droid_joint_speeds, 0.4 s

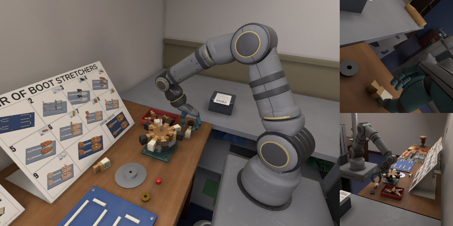R joints 31 28 13 102 -20 86 163, 344 -167 51, 0 0 -100, -99 -13 0, 27, tips 13 20 104, 19 60 105, 5 59 105. Torso joints 472. Base. Camera 209 430 486, 30 -80 -53, -92 -38 6

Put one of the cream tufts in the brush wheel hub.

[-0.02, 0.09, -0.03, 0.01, 0.00, -0.10, 0.04, 0.77, 0.000, 0.014, 0.000, 0.002, -0.011, 0.000, 0.000, -0.014, 0.000, 0.000, 0.000, 0.000, 0.000]
